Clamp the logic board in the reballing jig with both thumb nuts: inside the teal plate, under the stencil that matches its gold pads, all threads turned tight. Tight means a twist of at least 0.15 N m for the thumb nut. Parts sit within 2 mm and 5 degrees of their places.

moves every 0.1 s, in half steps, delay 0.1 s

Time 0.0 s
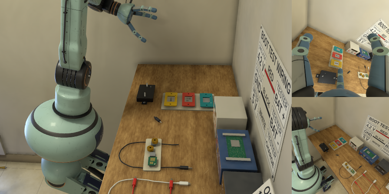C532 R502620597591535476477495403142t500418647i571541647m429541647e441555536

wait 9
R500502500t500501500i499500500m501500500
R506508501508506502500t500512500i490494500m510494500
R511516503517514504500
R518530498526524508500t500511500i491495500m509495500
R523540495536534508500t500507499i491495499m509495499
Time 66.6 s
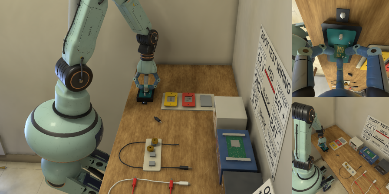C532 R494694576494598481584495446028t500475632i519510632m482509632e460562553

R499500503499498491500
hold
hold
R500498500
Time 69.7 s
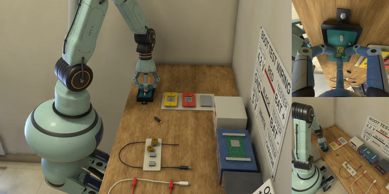C532 R494694577498597475585489449028t500475632i519510632m482509632e460562555

R500500504t500498500i502501500m498501500
R500500504t500495500i504502500m496502500
R500500504t500493500i510505500m491506499
R500500504t500494501i510505500m491507499
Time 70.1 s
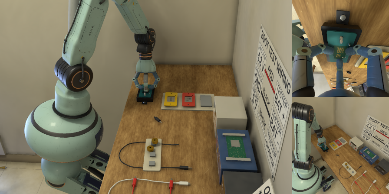C532 R494694577498597475585489448033t500472632i520512632m479510633e461563555

Ri507504500m494506500
R500498500m498502500
R499490503t500498501i501500500m501500500
R500482504t500502500i496497499m504498499
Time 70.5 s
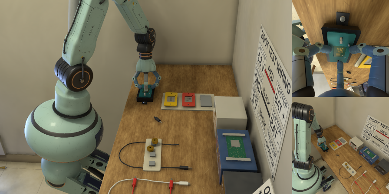C532 R494693578498597475585489448048t500468633i528516632m472516632e460563555

R500478504t500506499i492495497m508496497
R501478506t500502500i500500501m500500501
R500486504
Rt500498500i504503502
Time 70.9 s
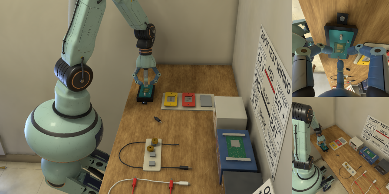C532 R494689579498597475585489449040t500471633i524513631m477514631e458561554

hold
hold
R498502497507512496500t500503500i496498500m504497500
R496502493513524494500
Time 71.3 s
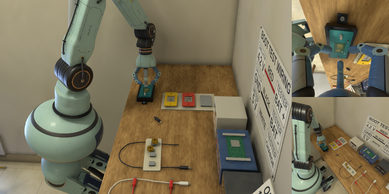C532 R494689579498597476584489447045t500469633i527516633m474515633e458561553

R494502490516528495500t500504500i496497500m505497500
R494506490517528497500t500505500i496497500m505498500
R495506491516528495500t500505500i496497500m505498500
R495504491516528495500i496498500m505498500
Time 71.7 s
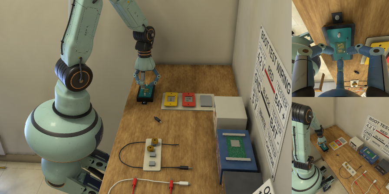C532 R493690578498599488571493430034t500475633i522512633m479512633e455559549

R495504491516526495500t500503500i496498500m505497500
R496504493514524496500t500503500i496498500m504497500
R498502497508514497500t500503500i496498500m505497500
R499500498504506500500t500504500i496498500m505497500
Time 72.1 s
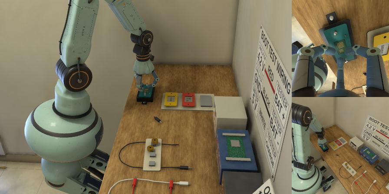C532 R492691576500600499556499417023t500479633i517510633m485509633e451558545

Rt500504500i496498500m505497500
Rt500504500i496497500m505497500
Rt500504500i496497500
Rt500505500i496497500
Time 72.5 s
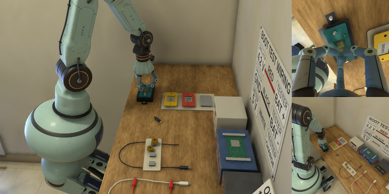C532 R492691576500600500555501416013t500483633i513507633m490506633e451558545

Rt500505500i496498500
R500504500t500503500i499500500
R500508500t500502498i496498497m504498497
R500512500t500502500i499500500m500500499
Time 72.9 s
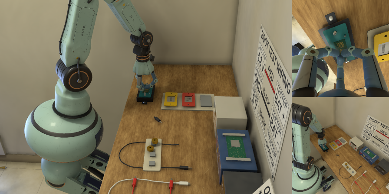C532 R492691576500600500555501416006t500488633i510505633m492505633e451558545

R500514500m499500500
R500512500m498501501
R500508500
R500506500
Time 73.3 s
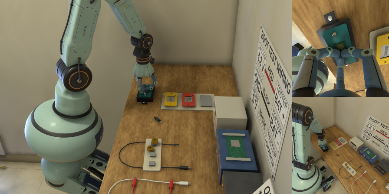C532 R492694576500600500555500416004t500490633i509505633m492505632e453559546

R500504500
R500502500
R498502501
R497502502500502500500
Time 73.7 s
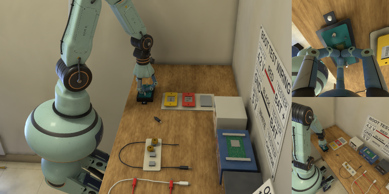C532 R492695576500600500555500416004t500490633i509505633m491505632e454559547

R498502504500506500500
R499500503500508500500
R498498501
R500490500
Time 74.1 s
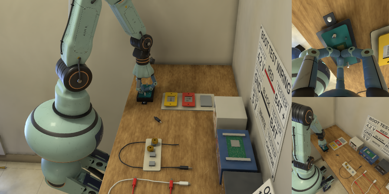C532 R491695577500600500551500414004t500490633i509505633m492505632e454559547

R500480500
R500472500
R500472500
R500478500
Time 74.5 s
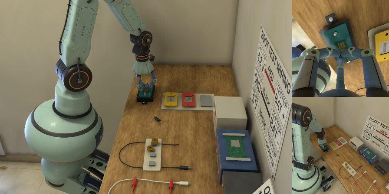C532 R491690577500600500551500414004t500490633i509505633m491505632e451558545

R500488500
hold
hold
R502482499499496498500t500495500i504502500m496503500
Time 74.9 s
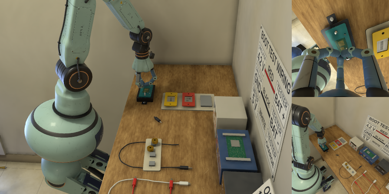C532 R491688577500600500551500414004t500490633i509505633m491505632e448557544

R503460498500488496500t500483500i514508500m486508500
R509432495506480487500t500477503i524514508m476514508
R521414492510472475500t500474511i527515513m473516513
R548418479512470462500t500471513i526515513m474515513
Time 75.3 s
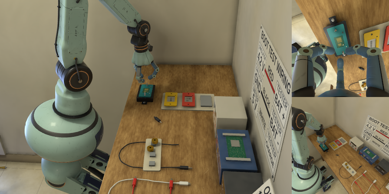C532 R493676576507600504561498421039t500472635i524514637m476514637e440555538

R577438469512470455500
R600464464504468450500i509505502
R611486462496466451500
R615498462483464466500
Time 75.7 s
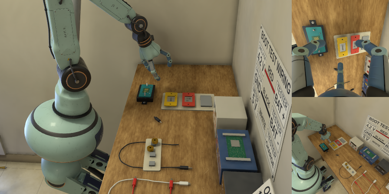C532 R512665570538591515575480437087t500448647i545526647m456526647e425554533

R614504460474464481500
R603516465471468506500
R586528472471472530500
R567548480474474542500
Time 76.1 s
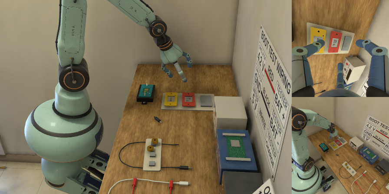C532 R535667563538592510587468464088t500447647i545526647m455526647e441555539

R552564485479474546500
R532570492486476542500
R517568497491482531500
R507552500496490517500
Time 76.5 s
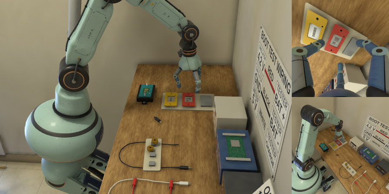C532 R544681560505600501599495485089t500447647i545526647m455526647e469565545

R503532501499496506500
R500514500
R500504500
hold
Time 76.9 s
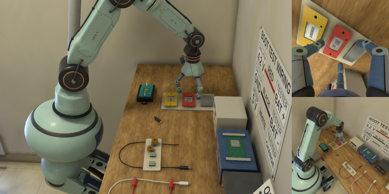C532 R544687560500600500599500488089t500447647i545526647m455526647e477571546

R500500500500500500500
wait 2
R499516498
R498530497
R498532497
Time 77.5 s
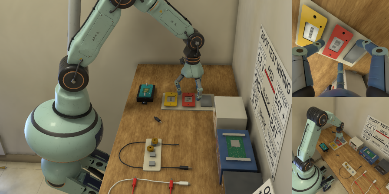C532 R544689559500600500599500488089t500447647i545526647m455526647e477571546

R499528498
R500522500
R500520500
R500512500
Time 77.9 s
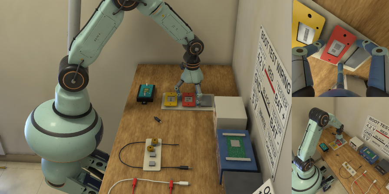C532 R544695559500600500599500488089t500447647i545526647m455526647e480573546

R500504500
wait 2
Rt500509500i493496500
Rm507496500
Rt500508501
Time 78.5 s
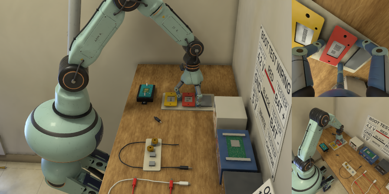C532 R544696559500600500599500488087t500449647i544526647m455526647e481574547

Rt500507501i494497500
Rt500507501i494496500
Rt500508500i494495499
Ri495494499
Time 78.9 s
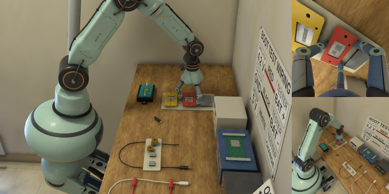C532 R544696559500600500599500488075t500455648i538523647m460524647e481574546

Ri495492499
Ri496491499
hold
hold
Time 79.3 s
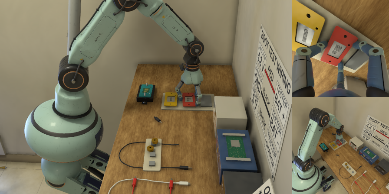C532 R544696559499600500599501488074t500455648i537521647m460525647e481574546

R500496500
R500488500
R500474500
R500466500
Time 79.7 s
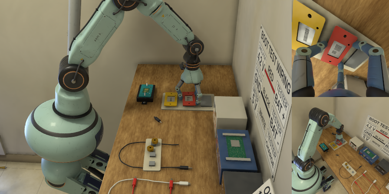C532 R544694559500600500599500488074t500455648i537521647m461525647e481573546

R500476500
hold
hold
hold
R495476503
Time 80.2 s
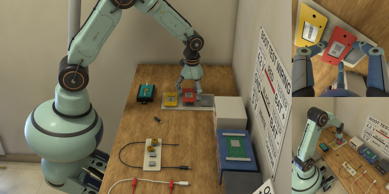C532 R544690559500600500599500488074t500455648i537521647m461525647e478571546

R484454508
R451450519500502500500
R420460531
R402476539501502502500
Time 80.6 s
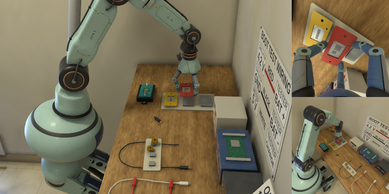C532 R539682561500600500599500487074t500455648i537521647m461525647e471567546

R393492543499504503500
R389500545499504503500
R391504544502504503500
R398516540
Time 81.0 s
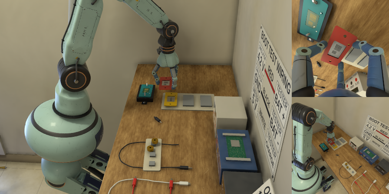C532 R516679570500600500599500485074t500455648i537521647m461525647e455559545

R410528537
R444534523
R474536511501502502500
R493524504
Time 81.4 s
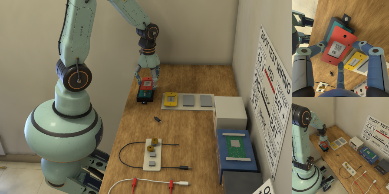C532 R497684577499600500599501484074t500455648i537521647m461525647e449557544

hold
hold
hold
R500500500
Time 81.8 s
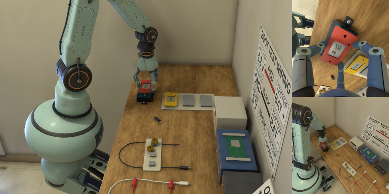C532 R496687578499600500599501483074t500455648i537521647m461525647e451558545

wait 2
R497502499
R497506499
R500506500
R500504500
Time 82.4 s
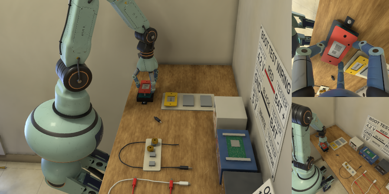C532 R496688578499600500599501483074t500455648i537521647m461525647e452558545

R500504500
R500504500
R500504500
hold
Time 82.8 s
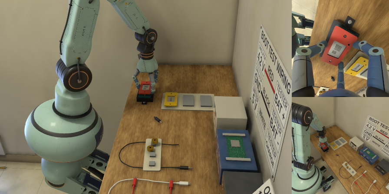C532 R496689578499600500599501483074t500455648i537521647m461525647e452558546

hold
hold
R500504500
R500508500
R500510500
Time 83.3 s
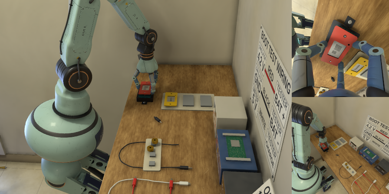C532 R496690578499600500599501483074t500455648i537521647m461525647e453559546

R500510500
R500506500
R500502500
hold
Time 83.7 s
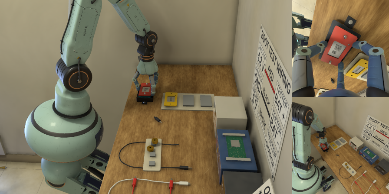C532 R496692578499600500599501483074t500455648i537521647m461525647e454559547

hold
Rt500504500i499500500m501499500
Rt500501500i500500501m500500501
Rt500498500i502501500m498501500
Rt500495500i504501500m496502500
Rt500493499i506502499m494502499
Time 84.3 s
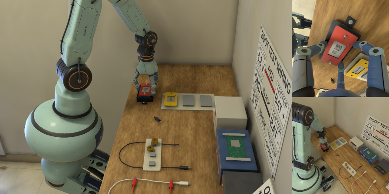C532 R496692578499600500599501483076t500454648i538523647m460525647e454559547

Rt500495499
Rt500498499m498499500
Ri501501500
Rt500501499
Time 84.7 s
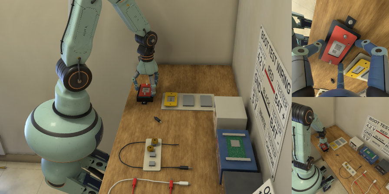C532 R496692578499600500599501483087t500448647i544525646m455526647e454559547

hold
R500492500
R500480500
R500472500
R500472500
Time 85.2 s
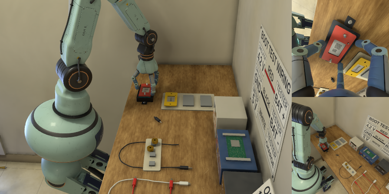C532 R496690578499600500599501483086t500449647i544525646m456526647e453558546

R500480500
R500492500
hold
hold
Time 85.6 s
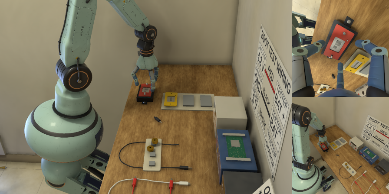C532 R496685578499600500599501483086t500449647i544525647m456526647e449557544

R499478498500494500500t500511496i490494494m510494495
R500454493499488498500t500512495
R501432471499484498500t500512493i489494492m510494493
R502420447498482497500t500511491i488494490m512493489
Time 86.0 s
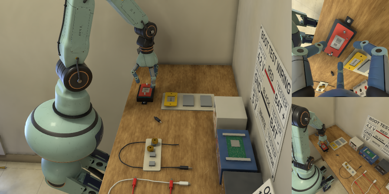C532 R496680577500600500599500488069t500457644i536521643m463522644e445556542

R503434414500486496500t500512491i489494492m511494491
R505454386499490494500m509495494
R506474374497492492500i498499498m502499498
R505490372496494493500t500502499i498499499m503498499
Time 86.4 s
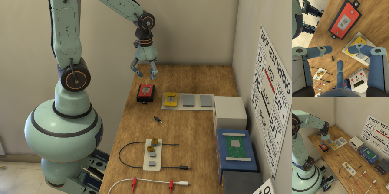C532 R497666559503600501600497499041t500471634i524514633m475515634e427554535

R504498370494492494500t500500501m502499499
R506500369492490495500t500497503i493496497m508495496
R507502366492490498500t500497502i499499500m501500500
R507504366491488501500t500502498
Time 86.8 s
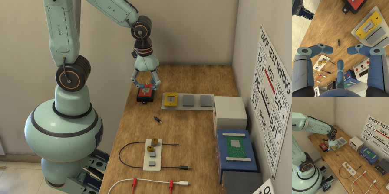C532 R499665531508600500600492506037t500472634i522513632m478513632e422554542

R507512366493486504500
R505522372495486508500i502501501
R506548381499484510500m499500500
R507572397501482509500
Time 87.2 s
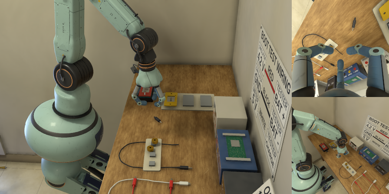C532 R500667503506600499599494516035t500473632i522513632m478513633e436554542

R505584431500482507500
R501580467498484504500
R499560487497490502500
R500538496
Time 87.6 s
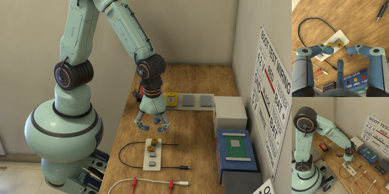C532 R501683488501600501596499529036t500474632i522513633m478513633e454560529

R500518500
R500506500
hold
hold
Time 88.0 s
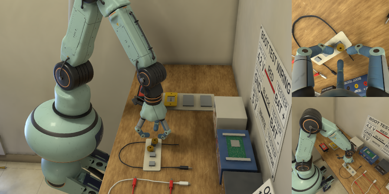C532 R501688487500600500595500530036t500474632i522513633m478513633e458561527

R501518502
R501534502
R501536502
R499526503
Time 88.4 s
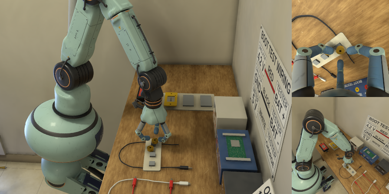C532 R501693487500600500595500530036t500474632i522513633m478513633e460562525

R498514501
R500506500
hold
hold
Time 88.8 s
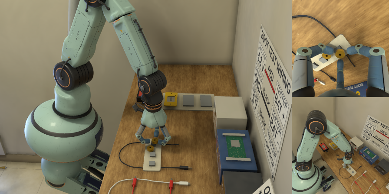C532 R501696488500600500595500530036t500474632i522513633m478513633e462564524

hold
Rt500512501i490494500m510494500
hold
Rt500511500i490494500m510494500
Rt500499498i498499498m502499498
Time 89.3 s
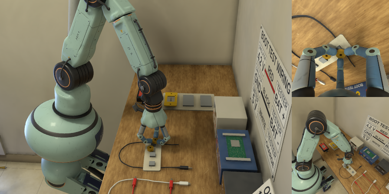C532 R501696488500600500595500530019t500483634i516509634m484509634e462564524

Rt500501496i495497495m505497495
Rt500504495i491495492m509495492
R500496500
R500488500
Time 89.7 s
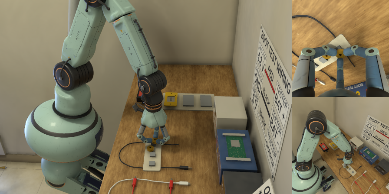C532 R501696488500600500595500530019t500482631i515508632m485508632e462564524

R500482500
R500482500
R500488500
R500494500
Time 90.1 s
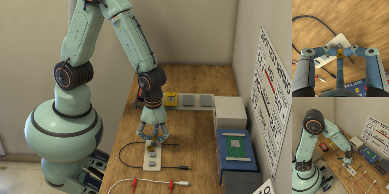C532 R501692488500600500595500530019t500482631i515508632m485508632e460562525

hold
hold
R500478507500490500500
R499458522500476500500
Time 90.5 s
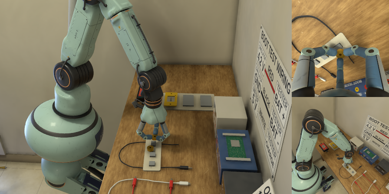C532 R501691488500600500595500531019t500482631i515508632m485508632e460562526

R496456554500456500500
R495464583500438500500
R495474595500428500500
R495486595502422499500
